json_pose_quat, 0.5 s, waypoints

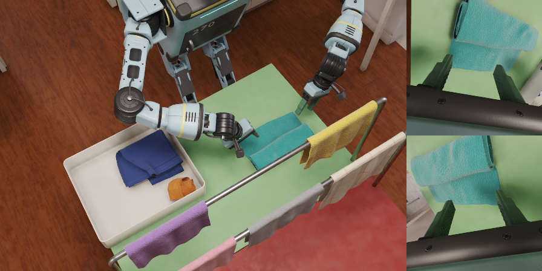R 514 -118 893, 4 46 -89, -7 -88 -46, 67. L 516 138 891, 6 -46 -88, 8 -88 47, 67. Base. Camera 1149 -612 2372, -44 22 -87, 51 86 -4
{"right": {"position": [0.514, -0.118, 0.893], "rotation": [0.238, -0.970, 0.039, -0.011], "gripper": 0.067}, "left": {"position": [0.516, 0.138, 0.891], "rotation": [0.240, 0.969, 0.044, 0.022], "gripper": 0.067}, "base": [0.000, 0.000, 0.000]}

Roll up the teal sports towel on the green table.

{"right": {"position": [0.526, -0.124, 0.893], "rotation": [0.300, -0.925, 0.231, 0.038], "gripper": 0.078}, "left": {"position": [0.526, 0.147, 0.890], "rotation": [0.301, 0.924, 0.235, -0.027], "gripper": 0.078}}
